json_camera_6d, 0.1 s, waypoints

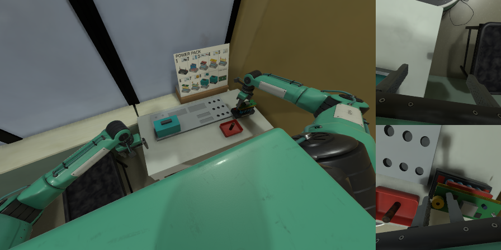R 359 -144 865, 0 55 83, 69 -61 40, 29. L -284 141 685, 0 56 83, -91 34 -23, 110. Base. Camera 1495, 0 -55 -83
{"right": {"position": [0.359, -0.144, 0.865], "rotation": [-0.727, -0.570, 0.382, 0.687, -0.607, 0.400], "gripper": 0.029}, "left": {"position": [-0.284, 0.141, 0.685], "rotation": [0.408, 0.760, -0.507, -0.913, 0.339, -0.227], "gripper": 0.110}, "base": [0.000, 0.000, 0.000]}

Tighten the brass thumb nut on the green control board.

{"right": {"position": [0.359, -0.144, 0.865], "rotation": [-0.732, -0.567, 0.379, 0.681, -0.613, 0.400], "gripper": 0.029}, "left": {"position": [-0.285, 0.142, 0.685], "rotation": [0.408, 0.760, -0.505, -0.913, 0.340, -0.226], "gripper": 0.110}, "base": [0.000, 0.000, -0.001]}
